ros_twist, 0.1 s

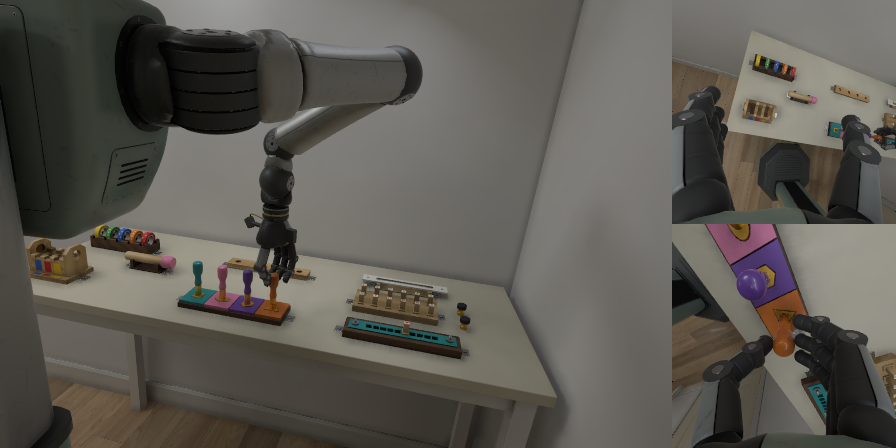R 416 -236 107, 1 0 -100, 90 -44 1, 22, tips 0 -21 145, 23 18 147, 0 19 147, -23 19 147. L 432 383 439, 61 -18 -77, 2 -97 25, 126, tips 0 76 145, 23 -74 147, 0 -74 147, -23 -74 147. Base. Camera -411 -427 520, 95 6 -30, 9 -99 9

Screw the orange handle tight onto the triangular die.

right_twist: {linear: {x: 0.000, y: 0.000, z: 0.000}, angular: {x: 0.00, y: 0.00, z: 0.00}}
right_gripper: {position: 0.005}
right_thumb: {thumb_x: 0.000, thumb_y: 0.012, thumb_z: 0.000}
right_index: {index_x: 0.000, index_y: 0.000, index_z: 0.000}
right_middle: {middle_x: 0.000, middle_y: -0.011, middle_z: 0.000}
right_ring: {ring_x: 0.000, ring_y: -0.012, ring_z: 0.000}
left_twist: {linear: {x: 0.000, y: 0.000, z: 0.000}, angular: {x: 0.00, y: 0.00, z: 0.00}}
left_gripper: {position: 0.126}
left_thumb: {thumb_x: 0.000, thumb_y: 0.000, thumb_z: 0.000}
left_index: {index_x: 0.000, index_y: 0.000, index_z: 0.000}
left_middle: {middle_x: 0.000, middle_y: 0.000, middle_z: 0.000}
left_ring: {ring_x: 0.000, ring_y: 0.000, ring_z: 0.000}
cmd_vel: {linear: {x: 0.000, y: 0.000}, angular: {z: 0.00}}
